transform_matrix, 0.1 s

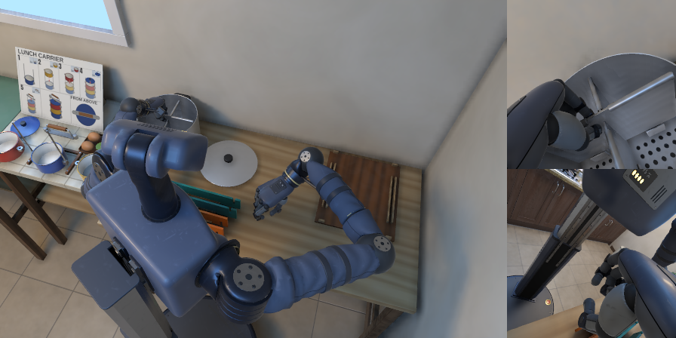R 328 -49 300, -25 6 -97, -94 22 26, 10, tips 17 29 107, 17 65 108, 6 43 74, -10 40 66, -21 39 59. L 424 605 168, 20 -3 -98, -86 -49 -16, 0, tips 16 -41 124, 16 -53 125, 7 -45 63, -10 -43 56, -22 -42 51. Base. Camera -120 -427 1325, 43 41 -80, 71 -71 1
right matrix: -0.233 -0.939 -0.252 0.328 -0.972 0.225 0.062 -0.049 -0.002 0.260 -0.966 0.300; gripper: 0.010; thumb: 0.017 0.029 0.107; index: 0.017 0.065 0.108; middle: 0.006 0.043 0.074; ring: -0.010 0.040 0.066; little: -0.021 0.039 0.059
left matrix: 0.476 -0.856 0.199 0.424 -0.870 -0.492 -0.033 0.605 0.126 -0.158 -0.979 0.168; gripper: 0.000; thumb: 0.016 -0.041 0.124; index: 0.016 -0.053 0.125; middle: 0.007 -0.045 0.063; ring: -0.010 -0.043 0.056; little: -0.022 -0.042 0.051
base: 0.000 0.000 0.000

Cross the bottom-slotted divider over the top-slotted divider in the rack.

right gripper: 0.011; middle: 0.006 0.044 0.075; little: -0.022 0.039 0.060
left matrix: 0.477 -0.856 0.200 0.424 -0.870 -0.492 -0.033 0.604 0.127 -0.158 -0.979 0.163; thumb: 0.019 -0.059 0.116; index: 0.020 -0.034 0.115; little: -0.021 -0.042 0.051
base: 0.000 0.000 0.001
